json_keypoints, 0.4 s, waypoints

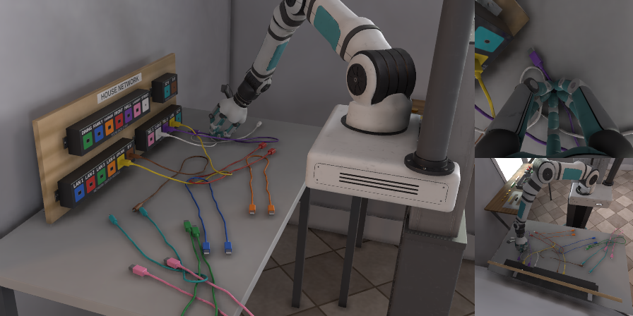R 610 -456 18, 57 -2 -82, -82 3 -57, 10, tips 0 -13 147, 13 -4 147, 9 10 146, -8 10 146, -13 -4 147. Base. Camera -9 1155 707, 29 -86 -41, -94 -33 3
{"arm": {"points": [541.6, -453.2, 116.4, 622.4, -456.1, 26.6, 598.3, -455.1, 9.7], "thumb": [0.0, -12.9, 146.6], "index": [12.8, -4.4, 147.2], "middle": [8.5, 9.5, 145.9], "ring": [-8.2, 9.6, 145.9], "little": [-12.8, -4.3, 147.0]}, "base": [0.0, 0.0, 0.000]}

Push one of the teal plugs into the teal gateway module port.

{"arm": {"points": [520.6, -467.6, 118.2, 596.8, -477.2, 25.4, 580.4, -475.2, 13.9], "thumb": [0.0, 0.7, 139.1], "index": [-6.8, 2.1, 135.3], "middle": [-3.0, -4.9, 135.6], "ring": [2.9, -3.8, 135.3], "little": [6.9, 2.2, 135.2]}, "base": [0.1, 0.0, 0.000]}
